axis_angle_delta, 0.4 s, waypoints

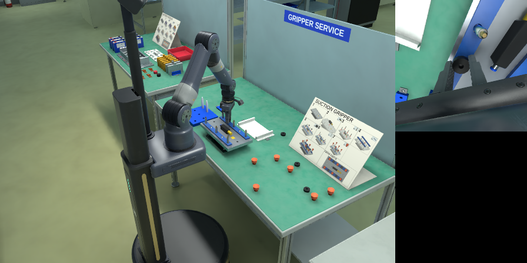R 448 168 90, 0 0 -100, -75 -66 0, 28. Base. Camera -480 -1325 1140, 37 76 -54, 88 -47 -5

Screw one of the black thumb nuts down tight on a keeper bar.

position: 0.0 0.0 0.0; rotation: 0.00 0.00 -1.00 52.4; gripper: 0.0
base: 0.0 0.0 0.0
